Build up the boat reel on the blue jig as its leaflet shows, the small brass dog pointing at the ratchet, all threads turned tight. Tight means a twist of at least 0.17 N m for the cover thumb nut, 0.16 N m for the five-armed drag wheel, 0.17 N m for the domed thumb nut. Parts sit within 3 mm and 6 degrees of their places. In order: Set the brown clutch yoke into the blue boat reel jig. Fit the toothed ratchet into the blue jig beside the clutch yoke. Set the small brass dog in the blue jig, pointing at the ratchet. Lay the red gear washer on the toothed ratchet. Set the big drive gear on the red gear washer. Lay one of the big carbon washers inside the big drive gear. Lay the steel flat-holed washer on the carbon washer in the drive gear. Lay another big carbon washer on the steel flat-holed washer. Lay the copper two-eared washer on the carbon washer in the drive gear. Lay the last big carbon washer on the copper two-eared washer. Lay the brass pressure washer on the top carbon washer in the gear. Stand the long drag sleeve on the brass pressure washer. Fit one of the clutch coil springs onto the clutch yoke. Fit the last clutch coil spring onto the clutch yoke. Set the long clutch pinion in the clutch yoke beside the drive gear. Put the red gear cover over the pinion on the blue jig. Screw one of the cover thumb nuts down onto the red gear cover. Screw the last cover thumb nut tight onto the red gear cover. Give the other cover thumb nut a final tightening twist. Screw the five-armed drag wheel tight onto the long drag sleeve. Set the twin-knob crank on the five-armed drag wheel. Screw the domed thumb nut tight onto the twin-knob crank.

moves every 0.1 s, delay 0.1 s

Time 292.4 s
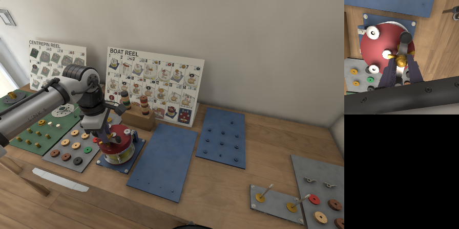C543 R444610342500600500493500400023e418551255 E518543

R500500500500556500500e497513501
R500500500500556500500
R500500500500556500500e498511502
R500500500500556500500
R500500500500556500500e498510501
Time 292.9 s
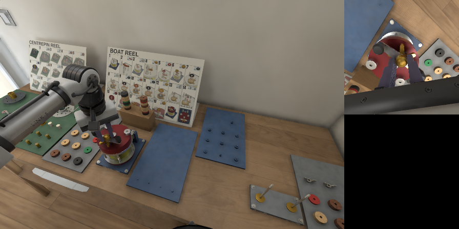C543 R444610342500600500410500456023e417558256 E518543

R500500500500556500500
R499500500500556500500e499509502
R499500500500556500500
R499500500500556500500e499509501
R499500500500556500500
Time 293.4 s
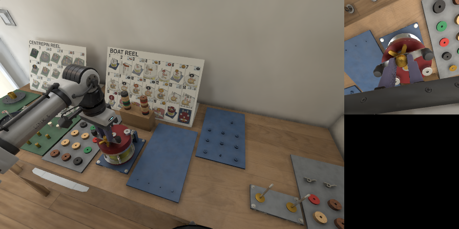C543 R444610342500600500417500556023e416564257 E518543

R499500500500556500500e499507500
R499500500500556500500
R499500500500556500500e501491499
R499500500500556500500e501488498
R499500500500556500500
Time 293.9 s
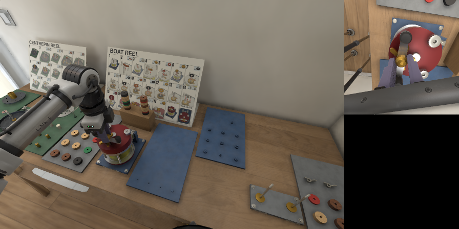C543 R444610342500600500507500600023e416566258 E518543

R499500500500556500500e499507500
R499500500501556500500
R499500500501556500500e500497498
R499500500500552500500e501487497
R499500500500532500500
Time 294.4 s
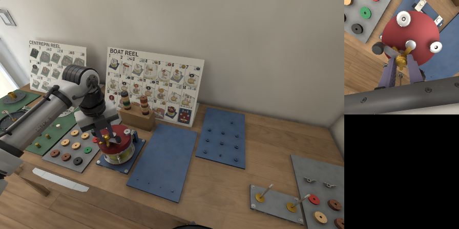C543 R444611342500600500590500544023e415567258 E518543

R499500501500512500500
hold
hold
R499499500501499500510
R499499500501499500507
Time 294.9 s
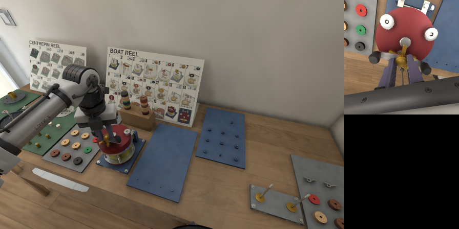C543 R444610342500600500599500516023e416565258 E518543

hold
hold
R500500500
hold
R501500500500496500500
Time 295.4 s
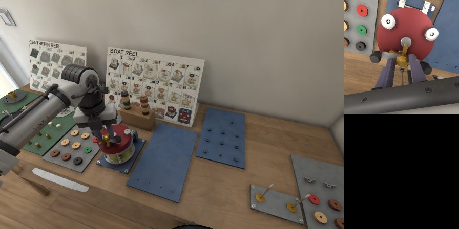C543 R444610342500600501599500516030e416565257 E518543

R500500500500476500500e501493500
R500500501500455500500
R500500500500446500500e502489500
R500500500500444500500
R500500500500443500500e502487498
